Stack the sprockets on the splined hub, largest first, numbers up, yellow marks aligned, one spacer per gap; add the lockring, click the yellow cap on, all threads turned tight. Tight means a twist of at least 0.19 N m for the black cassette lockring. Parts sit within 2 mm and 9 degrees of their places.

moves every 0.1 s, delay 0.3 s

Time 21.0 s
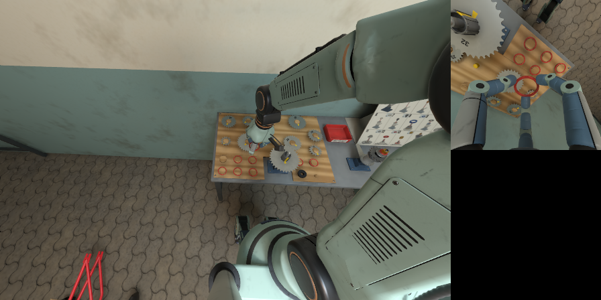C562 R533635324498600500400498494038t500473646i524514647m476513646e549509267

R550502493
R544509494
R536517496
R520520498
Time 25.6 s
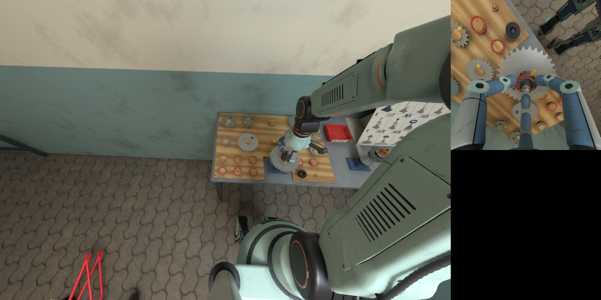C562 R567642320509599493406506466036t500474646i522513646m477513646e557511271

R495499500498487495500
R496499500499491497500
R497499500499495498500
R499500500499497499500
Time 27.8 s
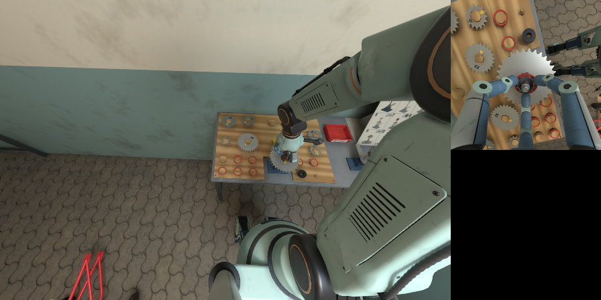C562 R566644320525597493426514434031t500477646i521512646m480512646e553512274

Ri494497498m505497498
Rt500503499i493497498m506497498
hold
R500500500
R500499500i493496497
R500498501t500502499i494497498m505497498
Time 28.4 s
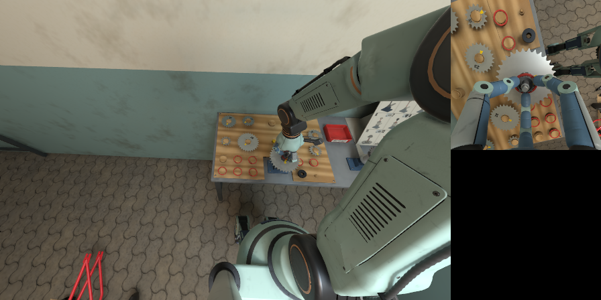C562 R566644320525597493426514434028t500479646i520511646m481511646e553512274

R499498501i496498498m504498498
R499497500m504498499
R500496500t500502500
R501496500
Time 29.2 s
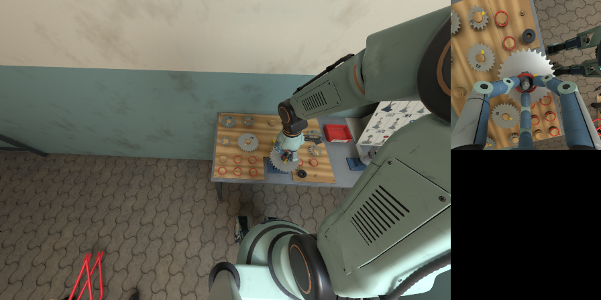C562 R566642320525597493426514434028t500479646i520511646m481510646e553512272

R501500500501500504500
R502500499501501508500
R503500499502501511500
R503500499503501512500
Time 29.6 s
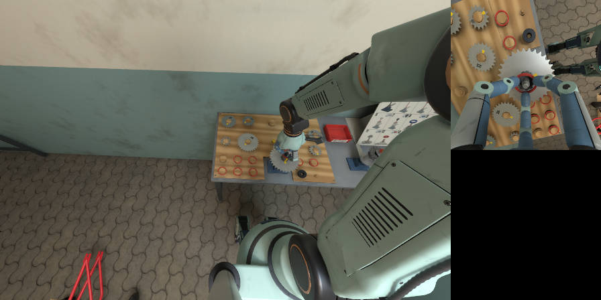C562 R566641320523597494426514435028t500479646i520511646m481510646e554511271

R503500499503500511500
R502500500502500509500
R501500500502501506500
hold
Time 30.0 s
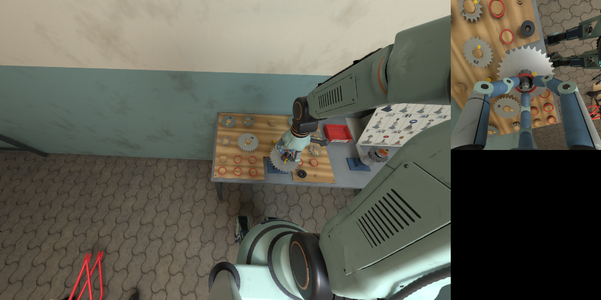C562 R566641320509600496423505436028t500479646i519511646m481510646e556510269

R500500500500500501500
R500500500
hold
hold
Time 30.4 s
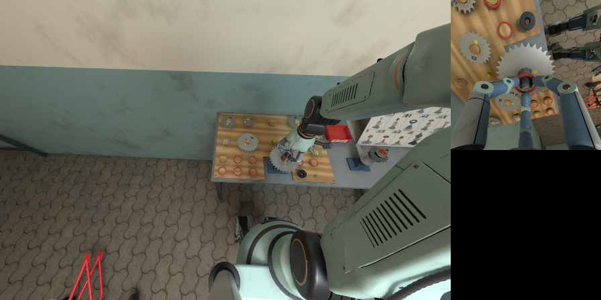C562 R567641320500600499423499436028t500479646i519511646m481511646e558510268

R500502499501500500500
R499504499503500500500
R499503499
R500502500
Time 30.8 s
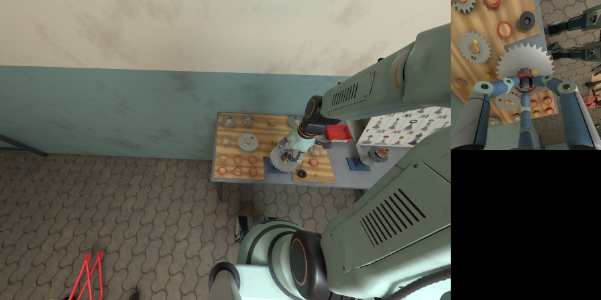C562 R567641320499600499423499436028t500479646i519511646m481511646e558510268

hold
hold
Rt500502499i497498499m502499499
Rt500501500
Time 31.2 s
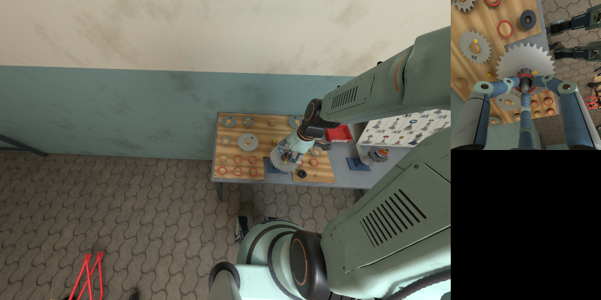C562 R567643320499600501423500436026t500479646i518511645m482510646e558510268

hold
Rt500498500i500499500m498501501
Rt500493501i504502501m493504502
Rt500490501i507504501m490506502
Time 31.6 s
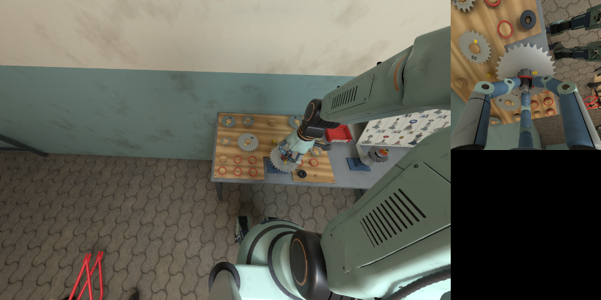C562 R567643320499600501423500436022t500481646i518511645m485509645e558510268

Ri508504501
hold
Ri503501500
hold
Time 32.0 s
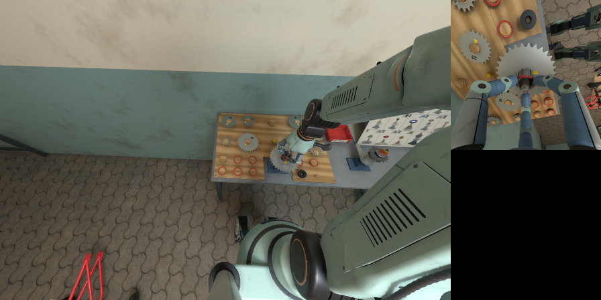C562 R567643320499600501423500436035t500473647i522513646m478513647e558510268

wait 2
R500496500t500503499i497499499m503498499
R500492500499500499500t500506498i493496498m508496497
R499493500498501496500t500502499i498499499m503499499
R497497501496502493500t500504499i495497499m505497498
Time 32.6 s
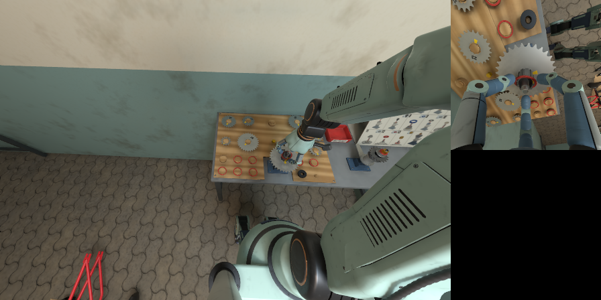C562 R567643320499600501423500436043t500471647i526515646m475515647e558510268

R496500503493503488500t500498501i502501501m497501501
R495501505491503485500
R495501506492504484500
R495501505492504484500i501501501m498501501
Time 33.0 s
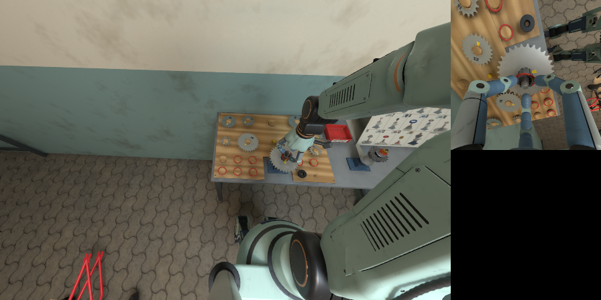C562 R566640320505600498422503437034t500475645i522512645m479512645e557509267

R496501503493503487500
R497501502495502491500
R498501501497501495500
R499501500499501497500
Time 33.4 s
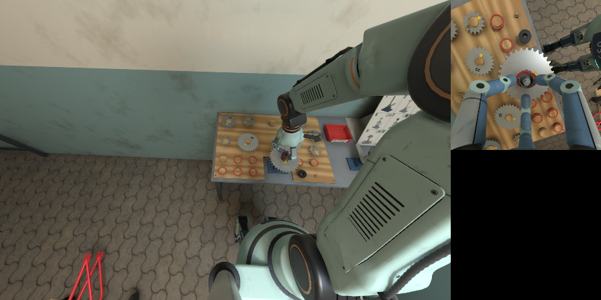C562 R565640321527595485421513441037t500473646i523513646m477513646e553513275

hold
hold
R500500500
hold
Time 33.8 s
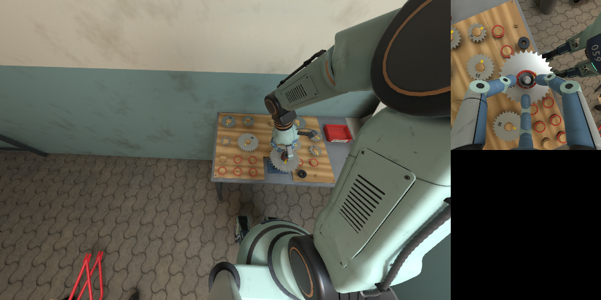C562 R564641322536591480421518442038t500473646i523514647m477513646e550516280

hold
R501504499
R502507498500499500500
R503508497
R503507498
R502505499501500500500
hold
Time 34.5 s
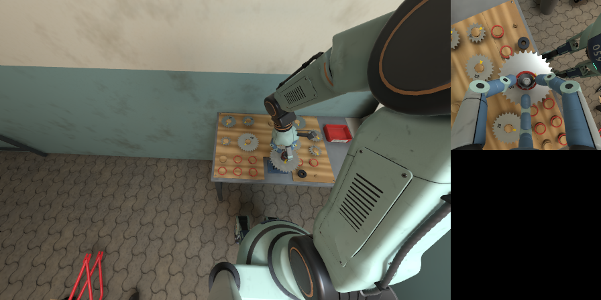C562 R565642321536591480421518441038t500473646i523514647m477513646e550516281

hold
Rt500505500i495497500m505498500
Rt500502500i498499500m501499500
Rt500504499i494496498m506497498
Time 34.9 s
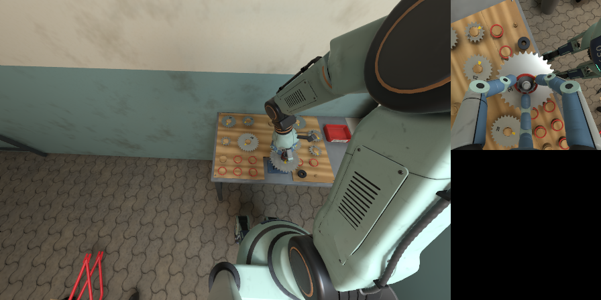C562 R565644321536591481421519441038t500473646i523514647m477513646e550517282

Rt500504500i495497500m504498500
hold
Rt500503501i501501501m498501501
Rt500504501m498501500
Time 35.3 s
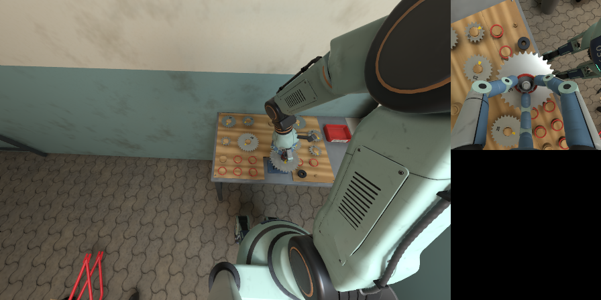C562 R565644321536591481421519441032t500476646i521512647m479512646e550517282

Rt500501500i497499499m502499499
Rt500503498i493496497m507496497
Rt500504497i490494496m509495497
hold
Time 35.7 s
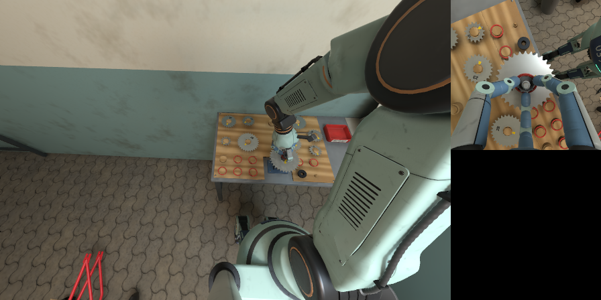C562 R565644321536591481421519441028t500480647i520511647m480512647e550517281

Rt500505498
hold
hold
R500500501
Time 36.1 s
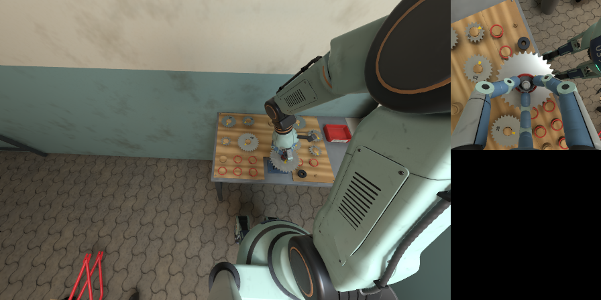C562 R565644321536591481421519441027t500480646i519511647m480511647e550517281

hold
R500499501t500504498i492495497m507496497
R499498501i492496497m507497497
R499496501t500504499
R500494500t500503499i493496497m506497498
R500493500
R500494500
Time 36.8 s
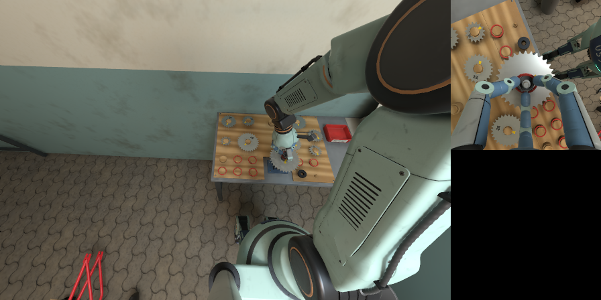C562 R565643321536591481421519441027t500480646i520511647m480511647e550517281

hold
R501499500
R501500500501500502500
R501500499502501505500
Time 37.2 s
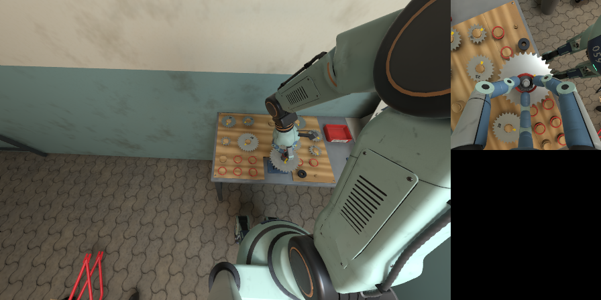C562 R565641321536591481421519441027t500480646i519511647m480510647e550515279

R502500498504501508500
R503500498506501512500
R504500498508502514500
R504500497508502515500
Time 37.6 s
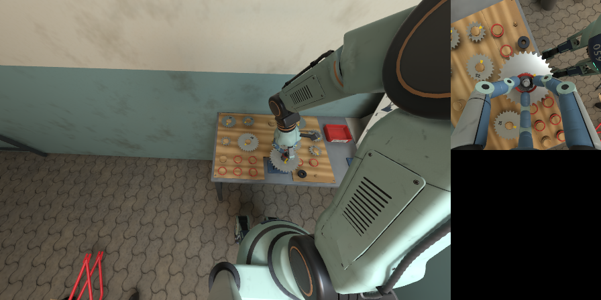C562 R565641321531593482420516442027t500480646i519511647m480510647e551515278

R503500498508501514500
R503500499507501513500
R503500498505501510500
R502500499504501507500
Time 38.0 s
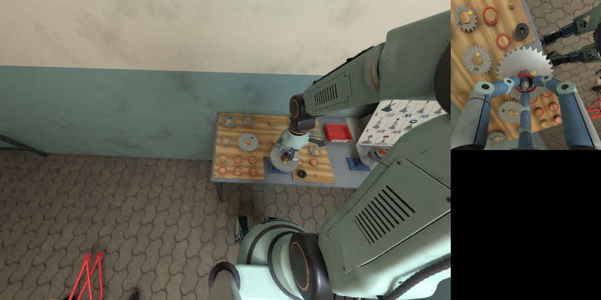C562 R566641320511599493416505445027t500479647i519511647m480510647e556511271

hold
hold
hold
R500502500
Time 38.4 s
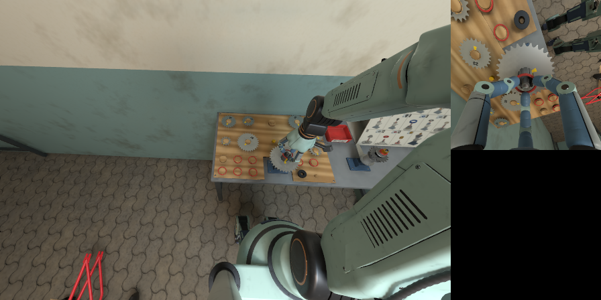C562 R567641320498600500415498447027t500479647i519511647m480510647e558510267

R500504500501500501500
R500504500
hold
R500502500t500504498i493495497m507497497
Rt500505498i492495497m508497497
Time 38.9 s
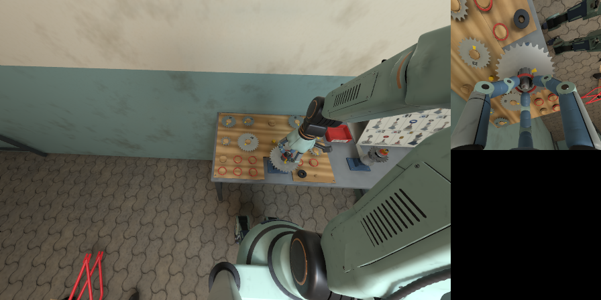C562 R567642320497600501415498447027t500479647i519511647m480510647e559510268

Rt500506498m509496496
hold
hold
R501502499
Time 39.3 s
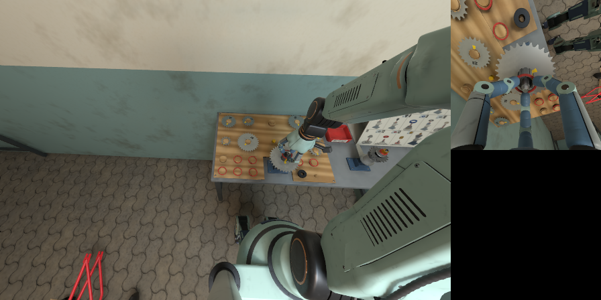C562 R567642320497600501416498447027t500479646i519511647m480510647e559510268

R501502498
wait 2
Ri495496498
hold
R500501500
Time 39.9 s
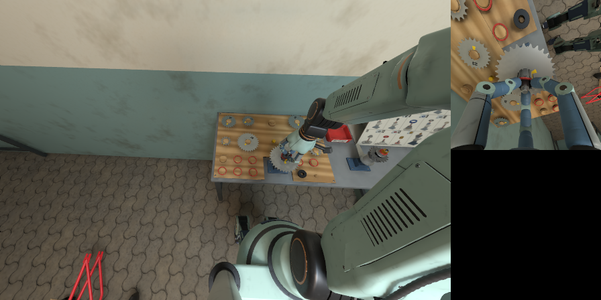C562 R567642320497600501416498447017t500483645i515509646m487507644e559510268

Rt500499500i499499499m498501501
Rt500493501i506502500m492505502
Rt500488501i510505501m488507502
Rt500488501i511506501
Ri507504501m493504501
Rt500498500
hold
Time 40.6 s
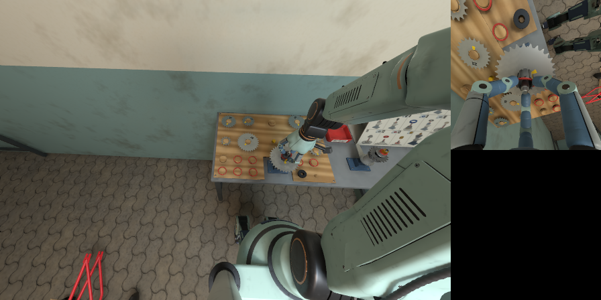C562 R567643320497600501416498447033t500474646i520512646m479512646e559510268

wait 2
R500494500t500502499i497498499m503499499
R500490500500500499500t500505499i493496498m507496498
R499492501498501496500t500501500i498499500m502499500
R497498502496501493500t500504499i495497498m505497498
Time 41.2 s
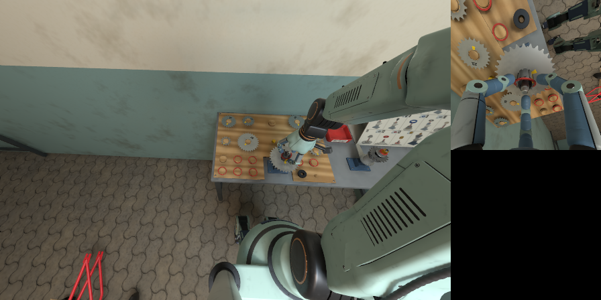C562 R567643320497600501415498447043t500470646i525515647m475515647e559510268

R495501504493502489500t500500501i501500500m500500501
R495502504491503486500t500500501i502501501m498501501
R495502505491503484500
R495502505491503484500
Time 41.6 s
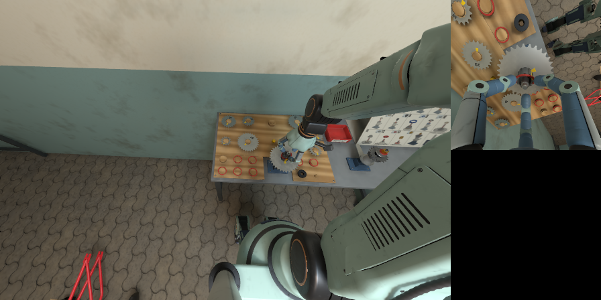C562 R567640320502600498415501447035t500473646i521512646m479513646e557509267

R495502505491503484500
R495503504491503485500
R496502503493503488500
R497501502496502492500
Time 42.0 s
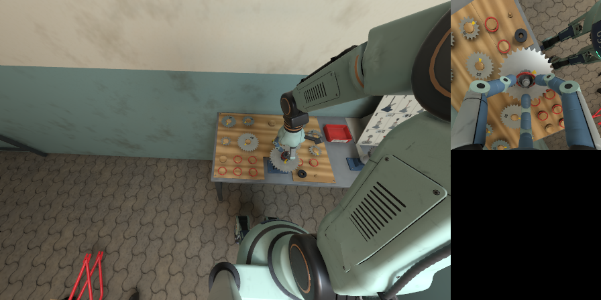C562 R565640321524596485414513450037t500473647i523513647m477513646e553513275

R498501501498501495500
R499501501498501497500
hold
hold
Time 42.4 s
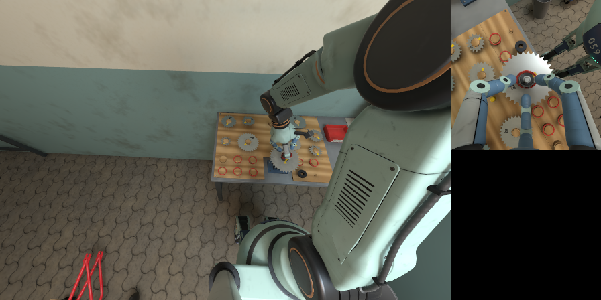C563 R564641322540588474416524452037t500473647i523513647m477513647e549518284

hold
R501504498501499500500
R502507497501499499500
R503508496
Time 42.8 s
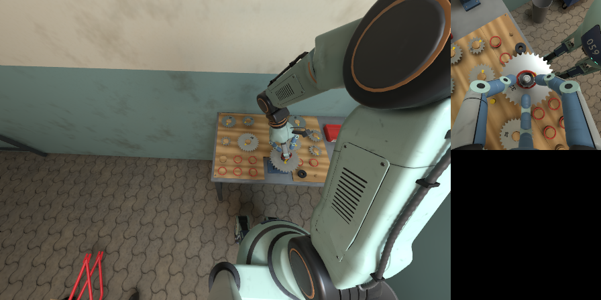C562 R564641322542586472416525452037t500473647i523513647m477513647e548520285

R503507497
R502504499
hold
hold
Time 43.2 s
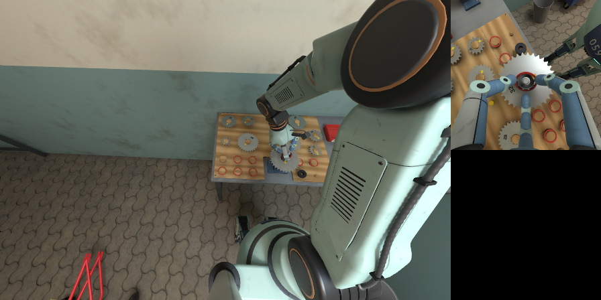C562 R564643321543586473417526451037t500473647i523513647m477513647e548520286

R500500500t500511500i491495500m509495500
Rt500504499i496498499m504497499
Rt500504500i496498500m503498500
Rt500501499i498499499m501499499
Rt500505499i493496498m506497498
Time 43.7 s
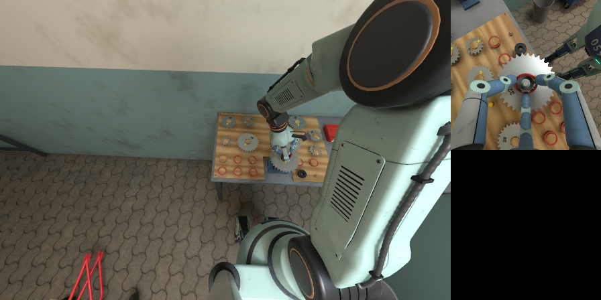C562 R565644321543586473417527451035t500475647i522513647m478513647e548520287

Rt500507498i491495496m508496497
Ri492496497m507496498
Rt500505498m507496497
Ri492495497
Rt500505498
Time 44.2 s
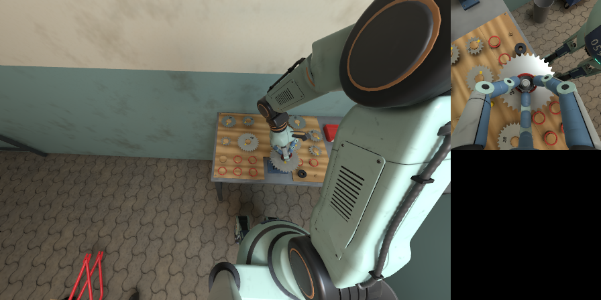C562 R565644321543586473417526451027t500480647i519511647m481511647e548520287

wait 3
R500499500
hold
R499498501i493496497m506497498
R499495501t500504498i494496497
